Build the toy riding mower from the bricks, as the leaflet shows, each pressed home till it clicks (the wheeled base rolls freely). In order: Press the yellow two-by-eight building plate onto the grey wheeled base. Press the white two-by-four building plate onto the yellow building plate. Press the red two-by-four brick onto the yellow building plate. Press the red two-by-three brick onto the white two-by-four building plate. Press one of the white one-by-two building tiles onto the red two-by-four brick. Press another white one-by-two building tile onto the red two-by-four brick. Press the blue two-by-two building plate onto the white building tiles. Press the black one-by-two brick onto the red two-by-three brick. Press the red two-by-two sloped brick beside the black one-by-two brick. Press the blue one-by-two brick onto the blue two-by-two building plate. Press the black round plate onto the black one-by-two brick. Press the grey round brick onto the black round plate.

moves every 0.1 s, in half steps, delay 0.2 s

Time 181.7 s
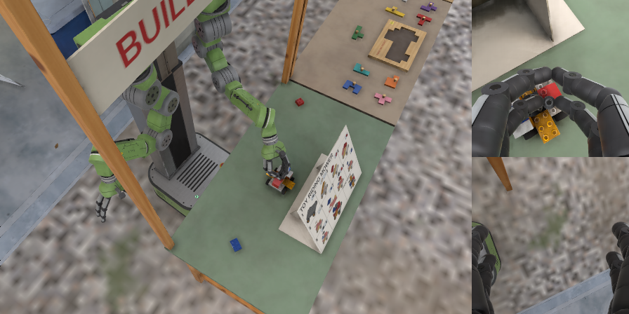C561 R391811367499594465427476437126t518426647i518574647m482574647r482426647e421801440 L546815402527579444410500457000t518507646i518494646m482485647r482513647e491784501

L500508503
L500504503
L500502503
hold
hold
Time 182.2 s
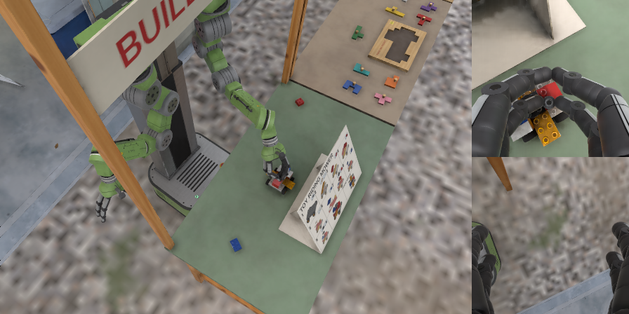C561 R391811367499594465427476437126t518426647i518574647m482574647r482426647e421801440 L546817401527579444410500457000t518507646i518494646m482485647r482513647e491785501

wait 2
L500498500
hold
L500500503
L500502503
L500504503
L498506501
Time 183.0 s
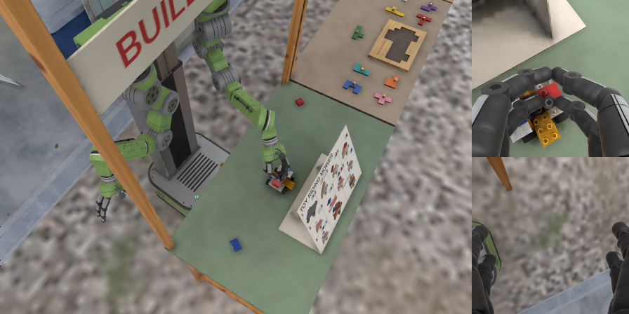C561 R391811367499594465427476437126t518426647i518574647m482574647r482426647e421801440 L546818401527579444410500457000t518507646i518494646m482485647r482513647e491785501

L500506503
L500508503
L500510503
hold
hold
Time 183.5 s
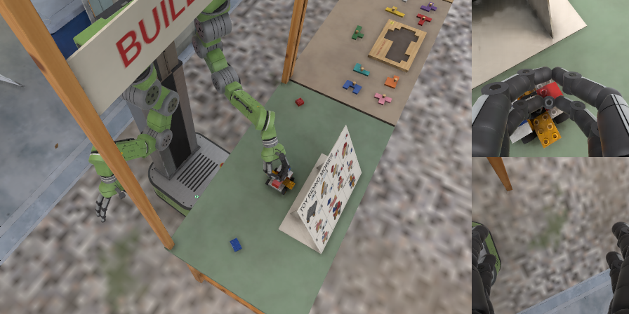C561 R391811367499594465427476437126t518426647i518574647m482574647r482426647e421801440 L546819401527578444410500457000t518507646i518494646m482485647r482513647e491786501

L500502503
L500500503
hold
hold
L498500501
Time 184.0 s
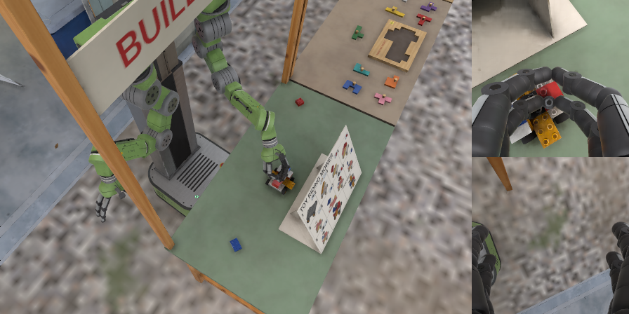C561 R391811367499594465427476437126t518426647i518574647m482574647r482426647e421801440 L546819401527579444410500457000t518507646i518494646m482485647r482513647e491786501

Lt500499499i500502499m500505498r500495498
L501498502t500504500i500496500m500501499r500500499
Lt500510501i500489501m500497500r500505500
Lt500511501i500487501m500496500r500506500
L498498501m500496500r500506500
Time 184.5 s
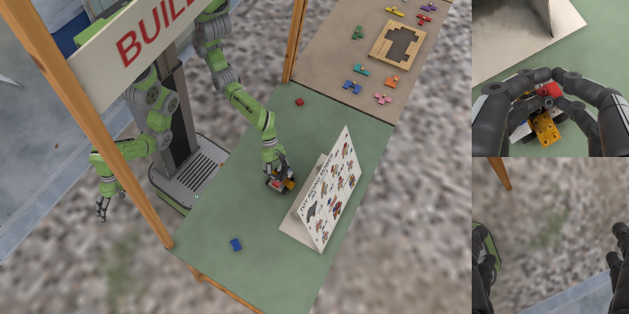C561 R391811367499594465427476437126t518426647i518574647m482574647r482426647e421801440 L546819401527579444410500457000t518508646i518494646m482485646r482513646e491786501

Lm500496500r500503500
L498496501
L501494502m500497501
L501488502m500499501
L500480503m500501500
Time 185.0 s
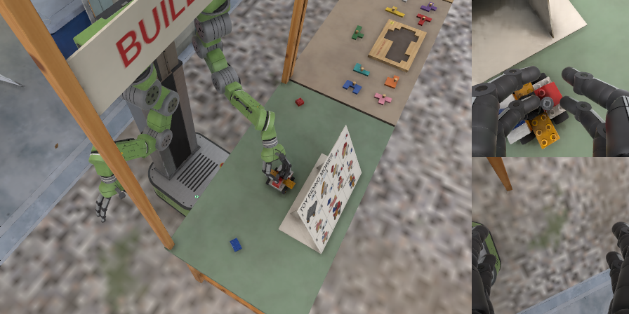C561 R391811367499594465427476437126t518426647i518574647m482574647r482426647e421801440 L546819401527579444410500457022t518519647i518481647m482480646r482519646e491786501

L500480503
L498488501
hold
hold
hold
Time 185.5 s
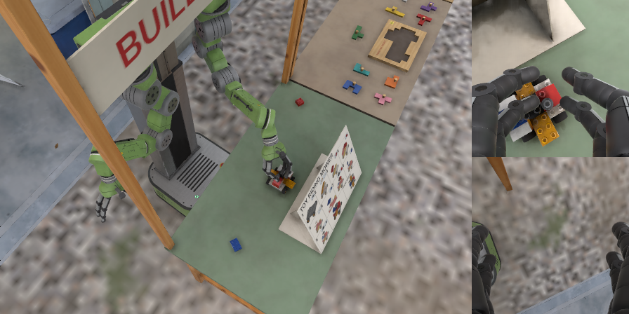C561 R391811367499594465427476437126t518426647i518574647m482574647r482426647e421801440 L546816401527579444410500457023t518519647i518481647m482480647r482519646e491784501

L502494506t500495500i500505500m500505500r500495500
L504490509
L503490508t500495500i500505500
Lt500495500i500505500m500505500r500495500
Lt500495500i500505500m500505500r500495500
Lt500495500i500505500m500505500r500495500
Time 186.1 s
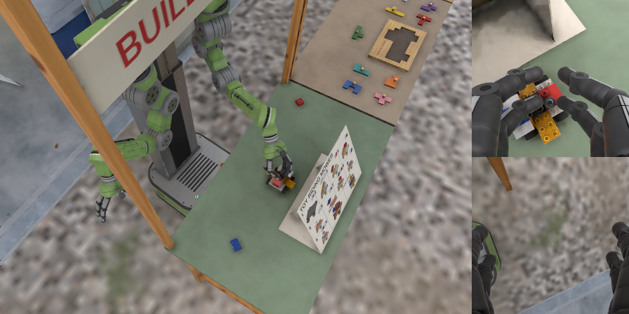C561 R391811367499594465427476437126t518426647i518574647m482574647r482426647e421801440 L547814402527579444410500457013t518514647i518485647m482485646r482515646e491784501

L500502503t500495500i500506500m500505500r500495500
L500506503t500495500i500506500m500505500r500495500
L500512503t500496500i500505500m500505500r500495500
L498514501t500499499i500503499m500502499r500498499
L498512501t500495498i500507497m500506498r500494498
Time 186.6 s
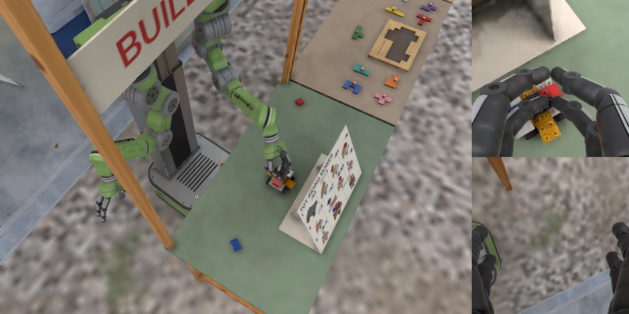C561 R391811367499594465427476437126t518426647i518574647m482574647r482426647e421801440 L547815402527579444410500457000t518507647i518492647m482491647r482508647e491784501

L500512503i500508497
Li500507497m500506498
hold
L501508502r500495498
L501504502
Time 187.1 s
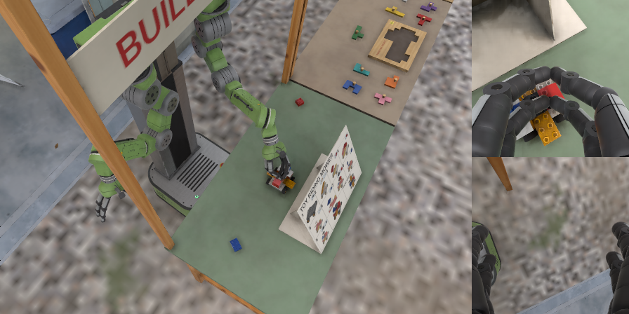C561 R391811367499594465427476437126t518426647i518574647m482574647r482426647e421801440 L547816402527578444410500457000t518506647i518494647m482493647r482506646e491785501

Lt500496498i500506497
L500504503
hold
hold
L501490504t500497498i500505498m500505498r500496498
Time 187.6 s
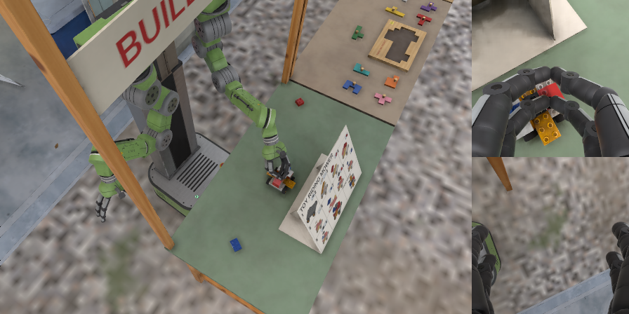C561 R391811367499594465427476437126t518426647i518574647m482574647r482426647e421801440 L547816402527579444410500457000t518506647i518494647m482493647r482506646e491785501

L501476509t500505499i500497499m500498499r500503499
L504458519t500518501i500483501m500484501r500517501
L508446536t500523500i500473500m500475500r500525500
L514440557t500522500i500476500m500477500r500523501
L519444578
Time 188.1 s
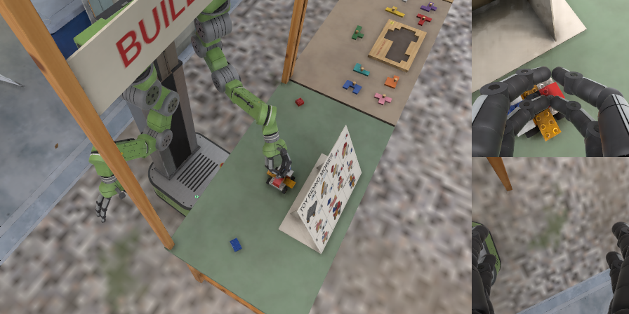C561 R391811367499594465427476437126t518426647i518574647m482574647r482426647e421801440 L547812404527579444410500457006t518512646i518490646m482490646r482510646e491783502

L522456590m500494500
L524468591i500498500
L522486583
L517502569t500499500i500501500
L511514543
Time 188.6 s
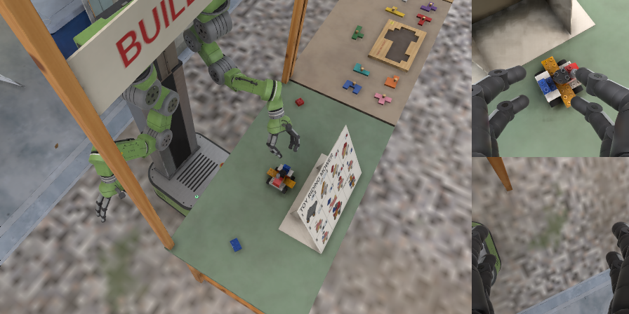C561 R391811367499594465427476437126t518426647i518574647m482574647r482426647e421801440 L552799424527578444410500457051t518534646i518466647m482468647r482532647e487780511

L505518521
L501514509
hold
hold
hold
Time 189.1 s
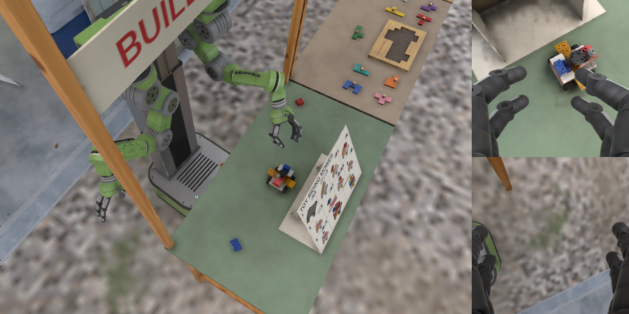C561 R391811367499594465427476437126t518426647i518574647m482574647r482426647e421801440 L555802434526579444410500457050t518533646i518467647m482467647r482533647e484781515

hold
hold
hold
hold
hold
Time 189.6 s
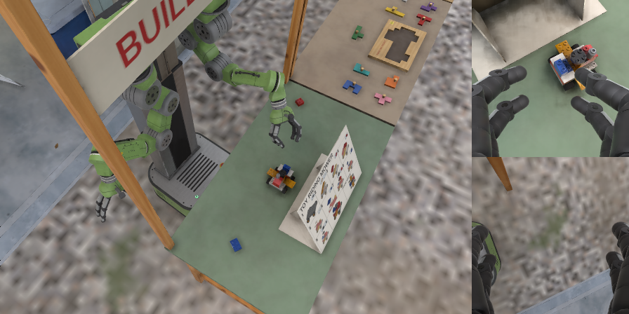C561 R391811367499594465427475437126t518426647i518574647m482574647r482426647e421801440 L555802434527579444410500457050t518533646i518467647m482467647r482533647e484781515

hold
hold
hold
hold
hold
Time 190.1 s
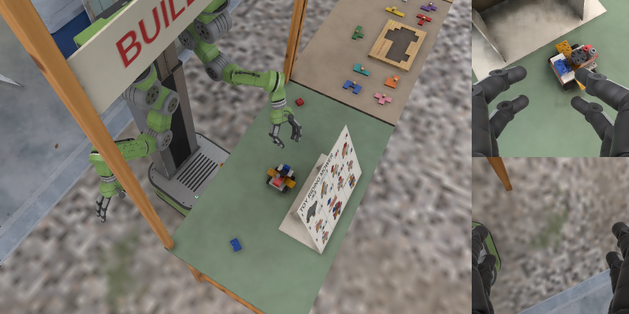C561 R391811367499594465427475437126t518426647i518574647m482574647r482426647e421801440 L555802434527579444410500457050t518533646i518467647m482467647r482533647e484781515

done
